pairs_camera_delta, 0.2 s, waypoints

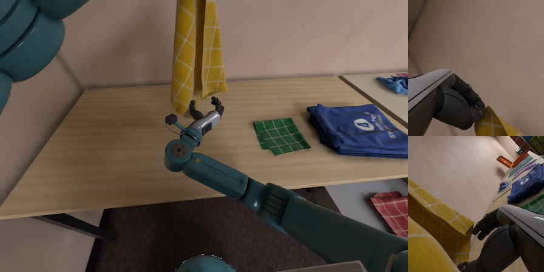R -1 -116 530, -17 -74 65, 98 -13 12, 55, tips 15 11 124, 22 82 125, 4 82 125. L -10 -381 269, -29 -20 94, 20 94 26, 0, tips 15 -44 122, 20 -56 125, 5 -52 123. Base. Head -6 49. Camera 1330, 0 -66 -75

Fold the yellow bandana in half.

R: position x=+0 y=+0 z=+0 grip=+1 thumb thumb_x=+0 thumb_y=+0 thumb_z=+0 index index_x=+0 index_y=-1 index_z=+0 middle middle_x=+0 middle_y=-1 middle_z=+0 | L: position x=+0 y=+0 z=+0 thumb thumb_x=+4 thumb_y=-20 thumb_z=-9 index index_x=-1 index_y=+16 index_z=-7 middle middle_x=+0 middle_y=+5 middle_z=-3 | base forward=+0 left=+0 turn_left=+0.0
